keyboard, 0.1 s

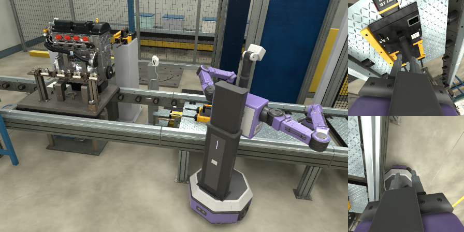R 969 964 1415, 0 100 0, 30 0 -95, 30. L 505 1004 2079, -26 96 -12, -66 -27 -70, 24. Base. Camera 1247, 2 51 86, 100 -4 0

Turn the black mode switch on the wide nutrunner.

L> d8 f15 w9 i2 q5 l2
